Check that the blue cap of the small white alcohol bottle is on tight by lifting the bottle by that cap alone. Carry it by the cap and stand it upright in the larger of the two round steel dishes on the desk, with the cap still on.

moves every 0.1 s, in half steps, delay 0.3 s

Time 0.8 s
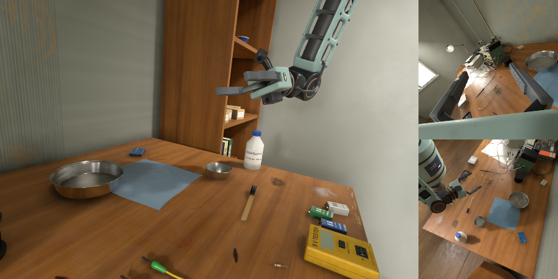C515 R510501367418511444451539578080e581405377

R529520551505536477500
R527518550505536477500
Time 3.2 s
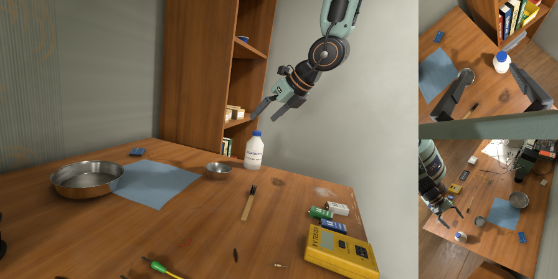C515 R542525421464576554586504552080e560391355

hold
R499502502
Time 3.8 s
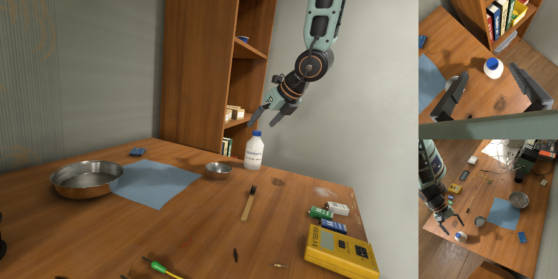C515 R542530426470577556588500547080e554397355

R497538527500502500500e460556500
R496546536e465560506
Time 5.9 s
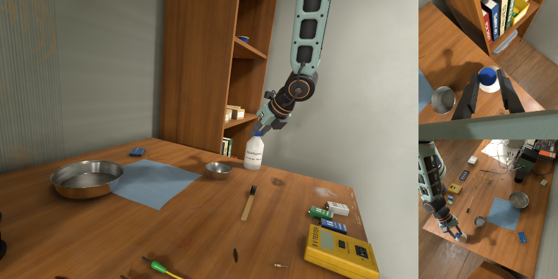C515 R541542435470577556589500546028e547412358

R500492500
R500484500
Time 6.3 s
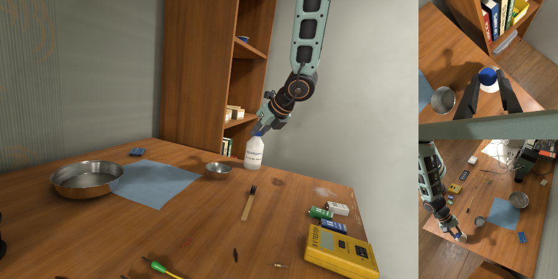C515 R541542435471577556589500546028e547412358

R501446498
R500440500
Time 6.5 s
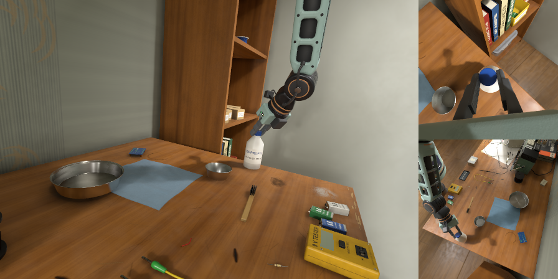C515 R540540435470577556589500546028e548410357

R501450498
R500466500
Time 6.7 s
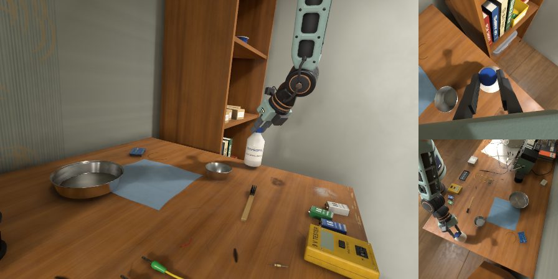C515 R541538435471577556589500546028e548408357

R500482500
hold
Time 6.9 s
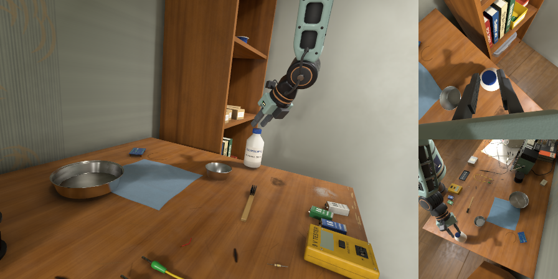C515 R541531435470577556589500546027e551401355

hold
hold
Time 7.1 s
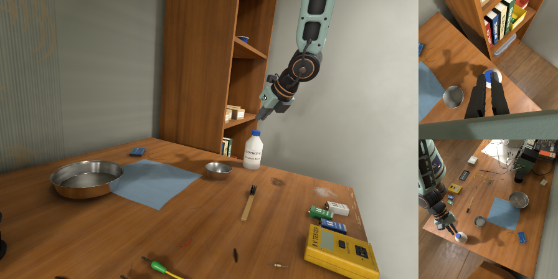C515 R540528435470577556589500546000e552400355

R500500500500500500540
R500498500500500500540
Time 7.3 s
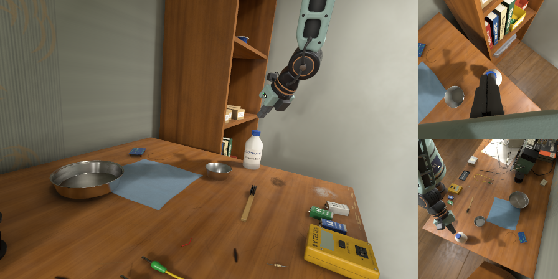C515 R541528435470577556589500546000e552399354

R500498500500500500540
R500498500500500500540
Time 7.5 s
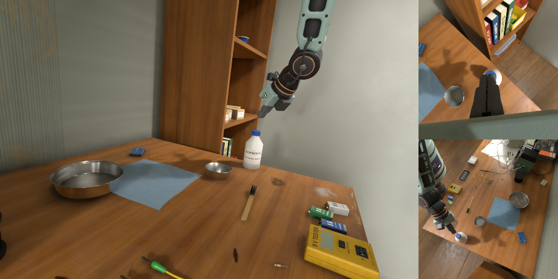C515 R541528435470577556589500546000e552399354

R501500498500500500540
R500500500500500500540
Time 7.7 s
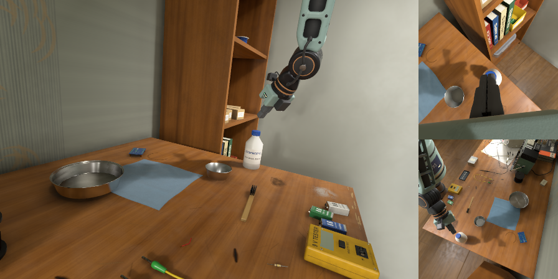C515 R541528435470577556589500546000e552399354

R501500498500500500538
hold
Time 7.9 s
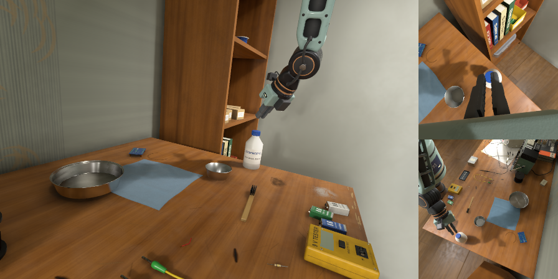C515 R541528435470577556589500546020e552399354

hold
R500498500
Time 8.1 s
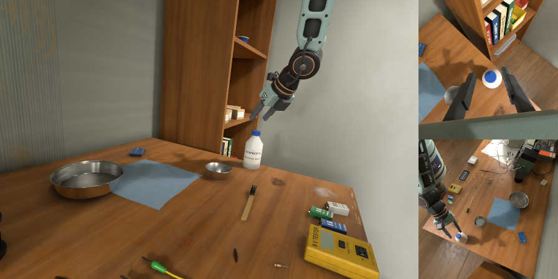C515 R540528435470577556589500546067e552399354

R499502502
R498514503
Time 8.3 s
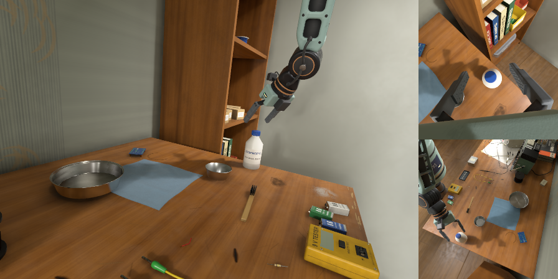C515 R541528435470577556589500546079e552399354

R500530504
R498546506
R500554504
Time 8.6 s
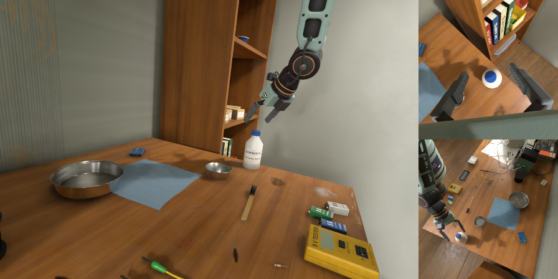C515 R540528435470577556589500546079e551400355

R499552502
R500542500
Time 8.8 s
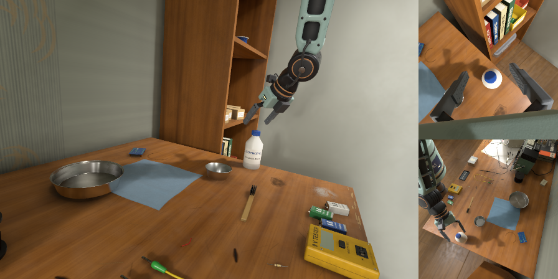C515 R540531436470577556589500546079e550403356

R500530500
R500518500503502499500
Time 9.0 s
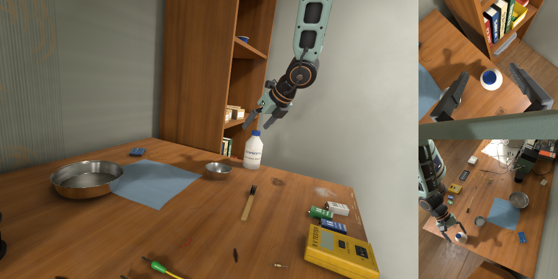C515 R540535436471577556589500546079e549406357

hold
hold
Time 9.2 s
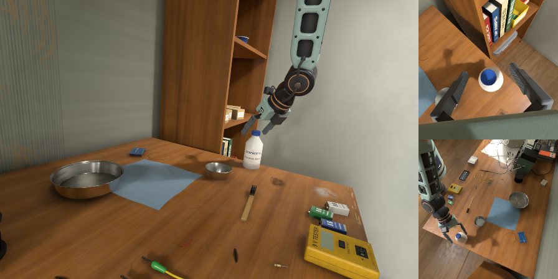C515 R540539436470577556589500546079e548410358

R500498500500500500500
R502500501499500502460
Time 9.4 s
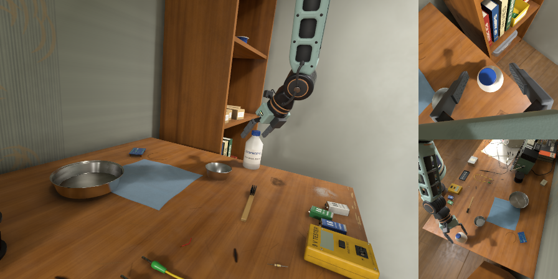C515 R540541436471577557589500546079e547412358

R500498500499500502460
R501498498500500500460
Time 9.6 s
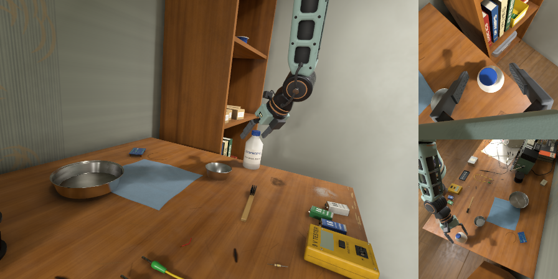C515 R540542436471577557589499545079e546413357

hold
R500500500500500500460
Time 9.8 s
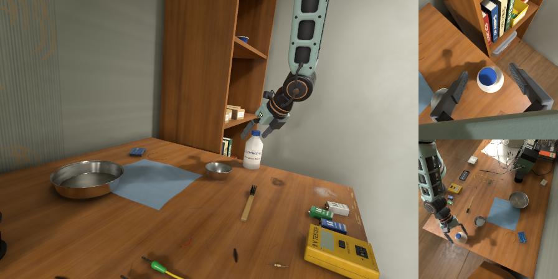C515 R540542436471577557589500546079e547413358

R500500500500500500460
R502500501500500500460
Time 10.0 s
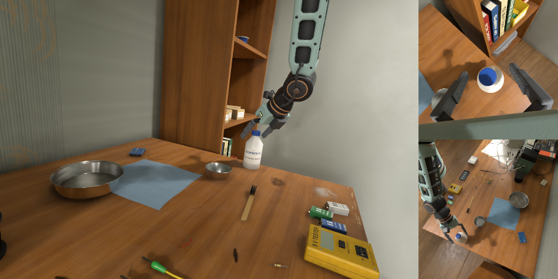C515 R540542436471577557589500546066e546412357

hold
hold
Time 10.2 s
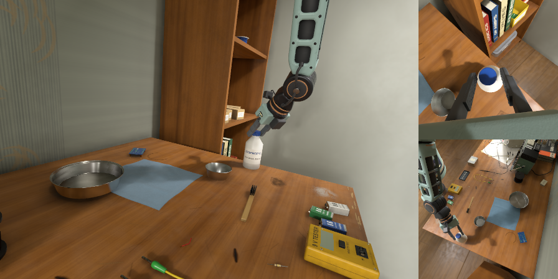C515 R540542436471577557589500546039e546413357

R500498500
hold
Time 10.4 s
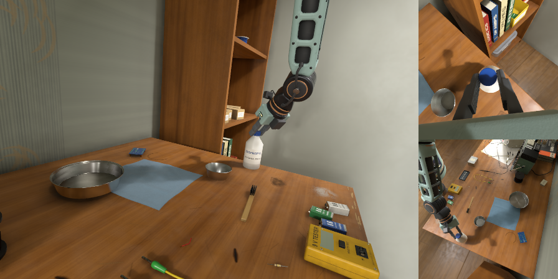C515 R540542436471577557589500546028e546413357

hold
hold
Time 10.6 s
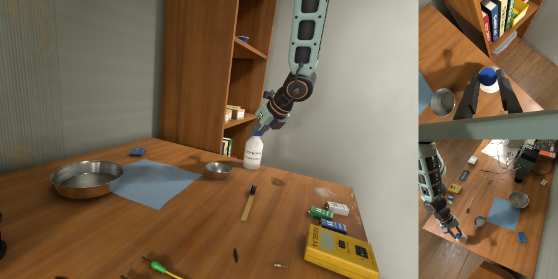C515 R540542436471577557589500546028e546413357

hold
R501496498
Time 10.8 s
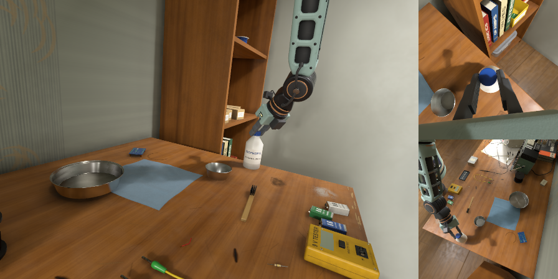C515 R540542436471577557589500546028e546413357

hold
hold
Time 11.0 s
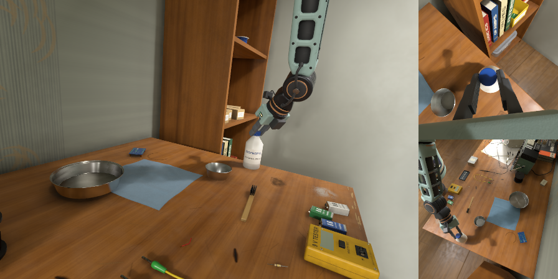C515 R540542436471577557589500546028e546413357

R500498500
hold
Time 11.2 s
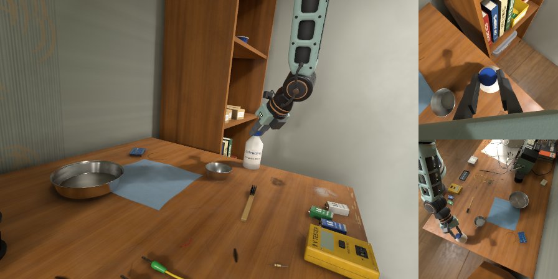C515 R540542436471577557589500546028e546412357

hold
R500492500
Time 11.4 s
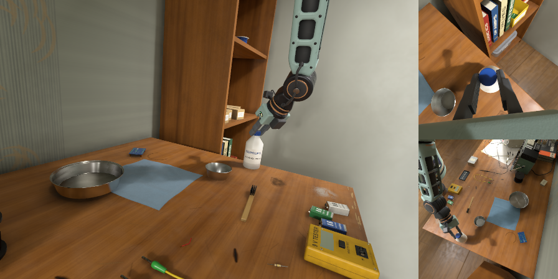C515 R540541436471577557589500546028e546412357

R500484500
R500470500
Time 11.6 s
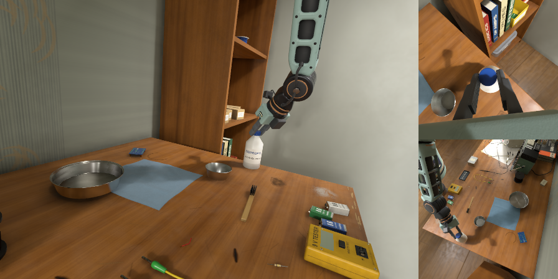C515 R540542436471577557589500546028e546412357

R501456498
R501444498
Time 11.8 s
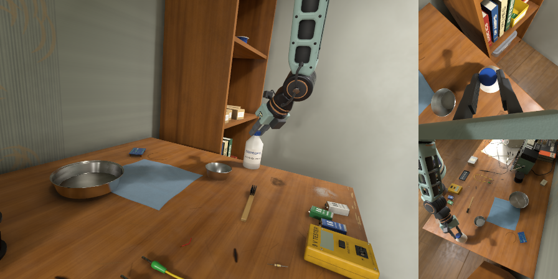C515 R540541436471577557589500546028e546412357

R501440498
R503450499
